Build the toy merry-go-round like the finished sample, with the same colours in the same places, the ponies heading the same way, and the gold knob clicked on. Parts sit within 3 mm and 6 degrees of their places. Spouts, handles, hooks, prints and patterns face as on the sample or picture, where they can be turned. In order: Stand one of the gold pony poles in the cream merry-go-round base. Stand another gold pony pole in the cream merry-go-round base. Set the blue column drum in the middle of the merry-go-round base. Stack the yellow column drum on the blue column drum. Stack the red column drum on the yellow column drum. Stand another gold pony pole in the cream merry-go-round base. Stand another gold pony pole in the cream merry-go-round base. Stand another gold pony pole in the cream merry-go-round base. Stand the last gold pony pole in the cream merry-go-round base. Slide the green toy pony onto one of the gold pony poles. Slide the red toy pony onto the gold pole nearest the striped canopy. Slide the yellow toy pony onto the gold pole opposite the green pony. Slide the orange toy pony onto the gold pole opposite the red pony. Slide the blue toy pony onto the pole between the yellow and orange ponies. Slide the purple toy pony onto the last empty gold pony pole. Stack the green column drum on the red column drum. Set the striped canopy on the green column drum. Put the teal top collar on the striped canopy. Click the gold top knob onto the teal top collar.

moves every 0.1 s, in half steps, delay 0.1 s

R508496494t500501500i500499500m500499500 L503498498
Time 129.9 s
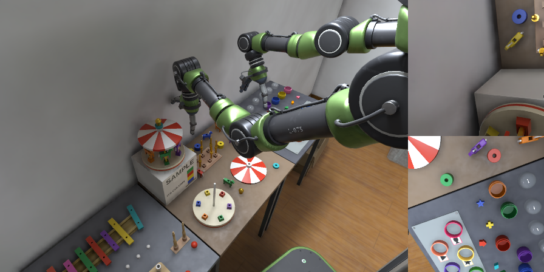C544 R553668484500600500444500583126t500425646i512574647m488574647e600581439 L478667449474588540549548427126t500575645i512426647m488426647e533615368

R506506498502496506500t500509500i500491500m500491500e506520498 L504494499503498500500
R506524505506492511500t500505502i500497501m500497501 L506490498508492501500
R509540511508486519500t500514504i500490503m500490503 L509482495518484501500
R511548514508478524500t500503499i500497499m500497499 L513472490526474500500
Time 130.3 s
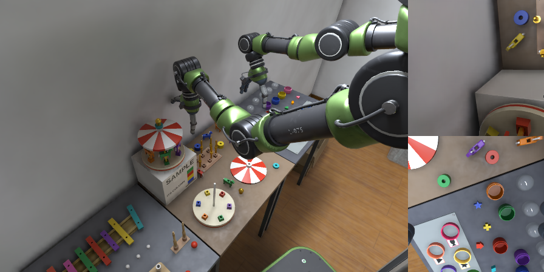C544 R553670485497600501442497582121t500431647i512569647m488569647e601584439 L478667450473587541550550429126t500575645i512426647m488426647e533615367

R517552515510468530500t500500498i500498499m500498499 L514460482533464497500
R521556514511456534500t500497497i500501498m500501498 L515450473538454493500
R533556507513442536500t500499499i500501499m500501499 L513440462541448488500
R544550498513430536500t500513503i500491502m500491502 L512432453542444483500
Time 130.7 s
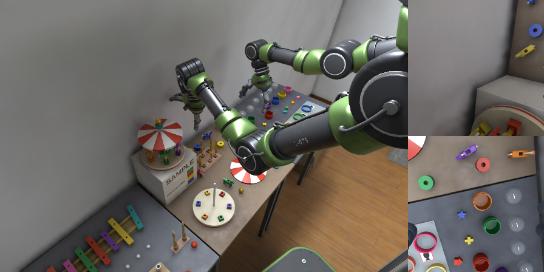C544 R555679488481598504430483570115t500433646i512565647m488565647e608597435 L480661447465579550563559450126t500575645i512426647m488426647e537622360

R557540486511422534500t500502500i500498500m500498500 L512424440541442478500
R570530473510416530500t500509501i500494501m500494501 L512418430542440473500
R585518462508414524500t500495498i500503499m500503499 L512414420541440468500
R596510451509412518500t500505500i500496500m500496500 L513412412539440462500
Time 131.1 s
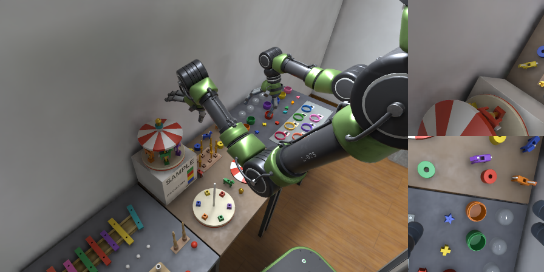C544 R563685486462593497413466535103t500441647i512560648m488560648e620614427 L481649438457572554581558487126t500575645i512426647m488426647e541629349

R604502442510414513500t500495499i500503499m500503499 L512412405538442458500
R611494431511418507500i500502499m500502499 L514414398536442455500
R618486426511424504500t500495499 L516414394533444451500
R621480421511428501500 L518416390531446448500
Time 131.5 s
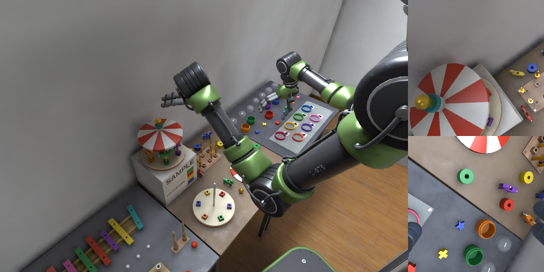C544 R579686477460590484410458491107t500437646i512562647m488562647e633627415 L483635424456571555590537525126t500575645i512426647m488426647e545633338

R625472416510432497500 L520418386528448445500
R627464412511436494500 L521422383527450441500
R627456409512442493500 L521424380525452438500
R626450405511446491500 L520428378522454437500
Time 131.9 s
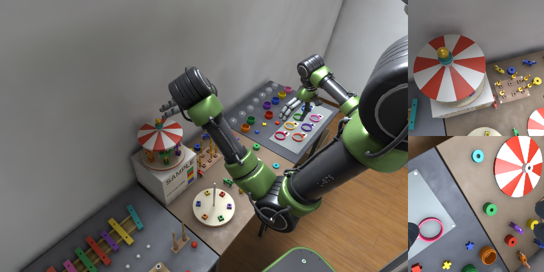C544 R598681464468592476419461457110t500436646i512563647m488563647e646635399 L486622406462575554584504554126t500575645i512426647m488426647e546636330

R626442402513450490500 L516432377520456434500
R625434400511452489500 L513438376519458432500
R619430402510458487500 L507444378516460432500
R612428406510462487500 L502450385512464437500
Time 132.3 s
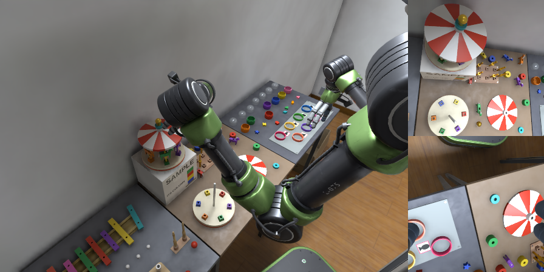C544 R618672449479595476432468433110t500436646i512563647m488563647e657639381 L488612387477580556564469570126t500575645i512426647m488426647e545636324

R596436418509468488500 L497460401510472447500
R575446434507474489500 L494470421507478457500
R551462455 L497480447505486471500
R529478475 L500488470502492483500
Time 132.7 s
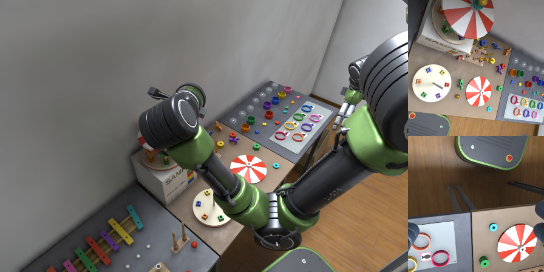C544 R633663436489597478443476421110t500436646i512563647m488563647e665639366 L488606371491581558541450576126t500575645i512426647m488426647e541635319

R514490489500496497500 L500494487
hold
hold
hold
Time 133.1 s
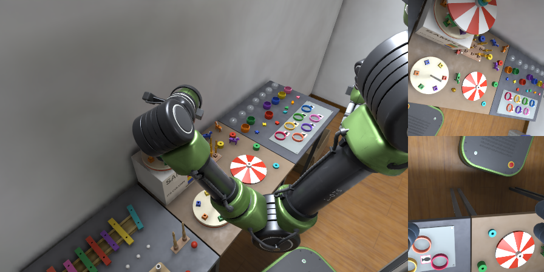C544 R635661434491597478445477420110t500436646i512563647m488563647e667638362 L488605369494581558537448577126t500575645i512426647m488426647e539635318

hold
hold
hold
R504500499 L504498499
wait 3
L503498498
B499502506
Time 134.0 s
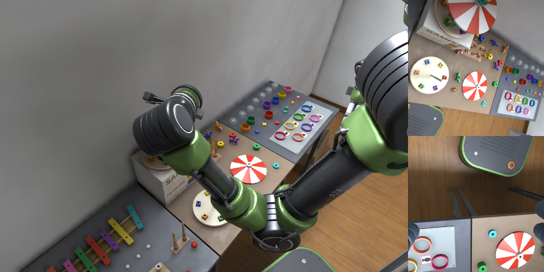C544 R635661434491597478445477420110t500436646i512563647m488563647e667638362 L488605369494581558537448577126t500575645i512426647m488426647e539635318

B495507520
B490512537
B485517552
B483520560
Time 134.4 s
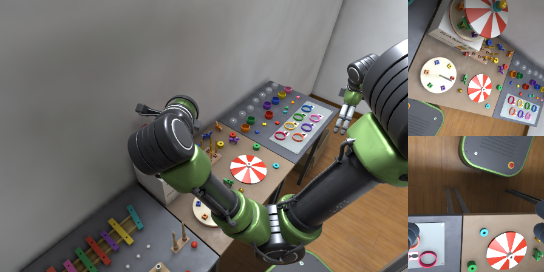C544 R624661430493597477453477415110t500436646i512563647m488563647e662638360 L483605351488581557529448580126t500575645i512426647m488426647e539635303

B483520560
B485517553
B489513540
B494507522
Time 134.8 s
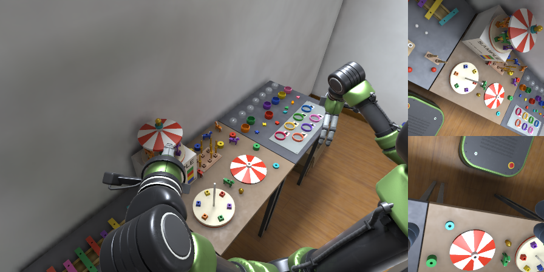C544 R606660418497597477466478409110t500436646i512563647m488563647e655638357 L479605318480581555517447583126t500575645i512426647m488426647e541635285

B503505506
B515510499
B527520499
B535527500
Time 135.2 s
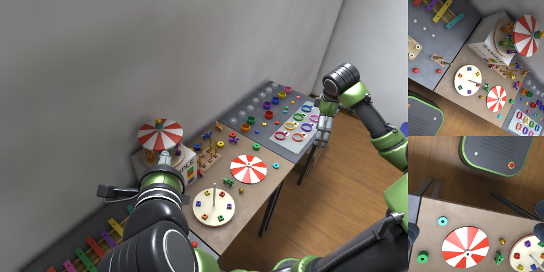C544 R602661418496597477468477408110t500436646i512563647m488563647e650638356 L477603316478581555516448584126t500575645i512426647m488426647e540635280

B536529501
B530524501
B517514500
hold
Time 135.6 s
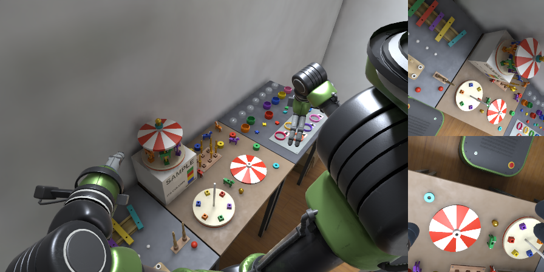C544 R579661418498597477468478408110t500436646i512563647m488563647e632638358 L453606316480581555514447584126t500575645i512426647m488426647e521635280

hold
hold
hold
hold
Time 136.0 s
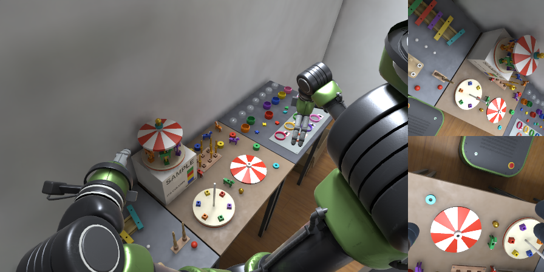C544 R584661418497597477468477408110t500436646i512563647m488563647e631638357 L460603317478581554516448584126t500575645i512426647m488426647e520635281

R484500499
hold
hold
hold
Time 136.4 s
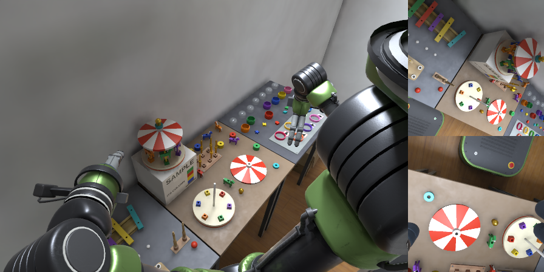C544 R581661418498597477468477408110t500436646i512563647m488563647e631638357 L455605317479581555515448584126t500575645i512426647m488426647e520635281

hold
hold
hold
hold
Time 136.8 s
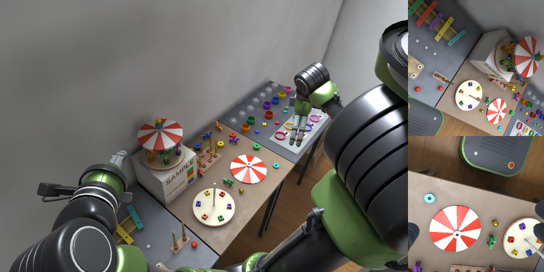C544 R582661418497597477468477408110t500436646i512563647m488563647e631638357 L457604317479581554515448584126t500575645i512426647m488426647e520635281

R481492508499492498500t500504500i500496500m500496500
R458486517500484497500t500512500i500488500m500488500
R425486533500476497500i500488500m500488500
R396490548500472497500t500511500i500488500m500488500
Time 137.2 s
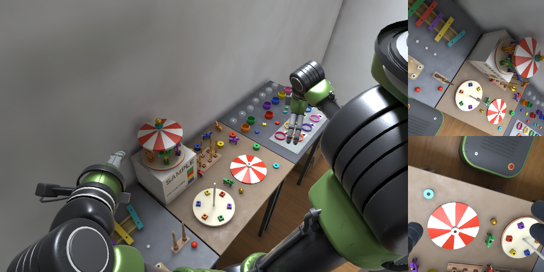C544 R578660420499597477472477407097t500442646i512556647m488556647e629638360 L456605316479581555515448584126t500575645i512426647m488426647e520635281

R373494558500472497500t500511500i500488500m500488500
R361496562500474497500t500512500i500488500m500488500
R355496562502476499500t500512500i500488500m500488500
R355496562501478502500t500512500i500488500m500488500
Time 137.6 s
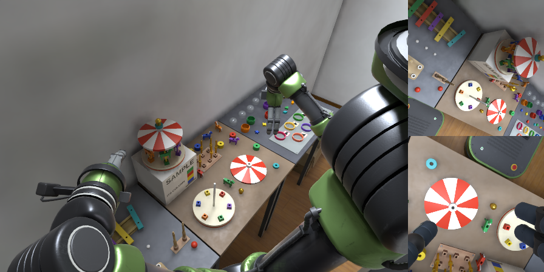C544 R556659430506597477487478403066t500458646i512541647m488541647e611638377 L456605317479581554515448584126t500575645i512426647m488426647e520635281

R357496563504478505500t500512500i500488500m500488500
R355498564504478505500t500512500i500488500m500488500
R356498566506476505500t500512500i500488500m500488500
R356498566508476507500t500513500i500488500m500488500
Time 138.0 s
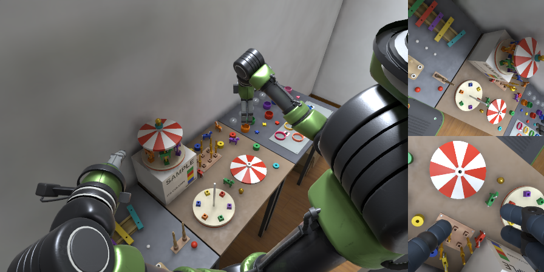C544 R535659439507597479498479402043t500470646i512529647m488529647e598635386 L456605316479581554515448584126t500575645i512426647m488426647e520635281

R356496566509476508500t500503500i500499500m500499500
R358496565510474510500t500508497i500494498m500494498
R364498563513474510500t500504500i500496500m500496500
R374502560514472512500t500505500
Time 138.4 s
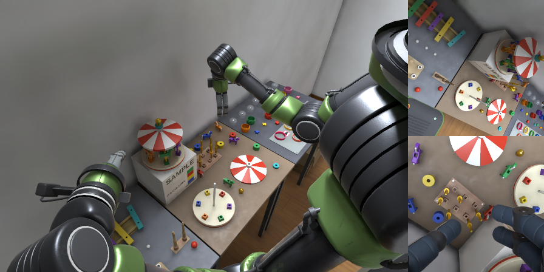C544 R512659450507598484512483402026t500479645i512522646m488522646e582627395 L456605317479581554515448584126t500575645i512426647m488426647e520635281

R400508547514472512500i500497501m500497501
R429512535514474512500t500505498i500496499m500496499
R459510519t500514494i500489496m500489496
R482506509t500499500i500499500m500499500
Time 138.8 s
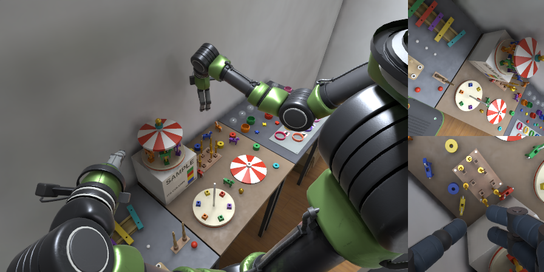C544 R496660457504600491527491404016t500484644i512517646m488517646e571619400 L456605317479581554515448584126t500575645i512426647m488426647e520635281

R495502504t500496502
hold
hold
hold
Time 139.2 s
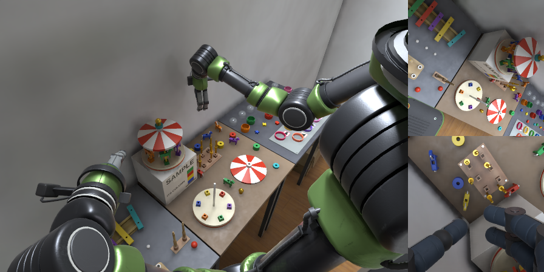C544 R495660458502600493529493405017t500483645i512516646m488516646e571619400 L456605316479581555515448584126t500575645i512426647m488426647e520635281

hold
hold
hold
R506498501
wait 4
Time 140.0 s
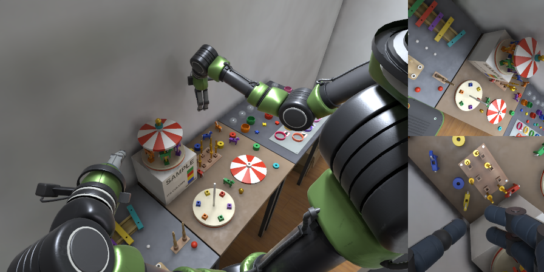C544 R495660458502600493529493405017t500482645i512516646m488516646e571619400 L456605316479581555515448584126t500575645i512426647m488426647e520635281

R503504500e498504501 L504504499e498506501
R503516500e498514501 L504516499e498516501
R503530500e498530501 L504530499e498532501
R502544499e498544501 L503544500e498546501
R502558499e498554501 L503558500e503556500
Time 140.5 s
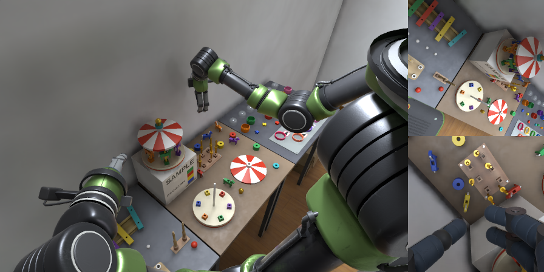C544 R495664458502600493529493405017t500482645i512516646m488516646e571621400 L457608316479581554515448584126t500575645i512426647m488426647e520637281

R502570499e500558500 L503570500e510562503
R503568500e500558500 L503568500e507562502
R503562500e500558500 L503562500e504560502
R503556500e498556501 L503558500e500558500
